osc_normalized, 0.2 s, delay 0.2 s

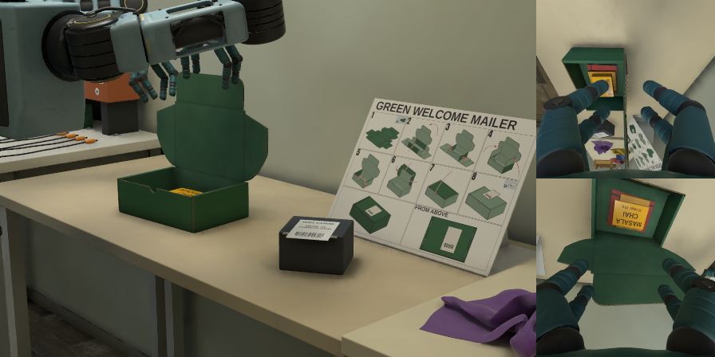R 481 -71 318, 17 21 -96, -22 96 17, 84, tips 19 -50 131, 19 50 131, -19 50 131, -19 -50 131. L 538 175 252, 1 -34 -94, 100 0 0, 39, tips 19 28 131, 19 -27 131, -19 -28 131, -19 28 131. Base. Camera -772 -1395 524, 71 66 -23, 68 -74 -1

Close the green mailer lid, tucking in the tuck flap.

[0.070, -0.129, -0.059, 0.001, -0.064, 0.335, -0.49, 0.000, 0.000, 0.000, 0.000, 0.000, 0.000, 0.000, 0.000, 0.000, 0.000, 0.000, 0.000, 0.000, 0.000, 0.000, 0.000, 0.000, 0.000, 0.30, 0.000, 0.000, 0.000, 0.000, 0.000, 0.000, 0.000, 0.000, 0.000, 0.000, 0.000, 0.000, 0.000, 0.000, 0.000]
